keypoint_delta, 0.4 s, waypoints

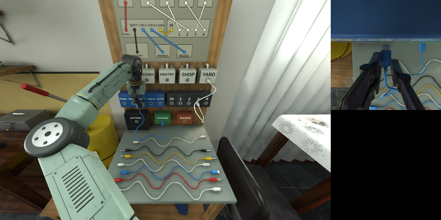R -148 327 573, 0 97 24, 100 0 0, 17. Base. Head 0 33. Camera 578, 0 54 84, 100 0 0

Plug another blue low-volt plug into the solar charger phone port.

R500501508518500500485499500 B500500500 E500500
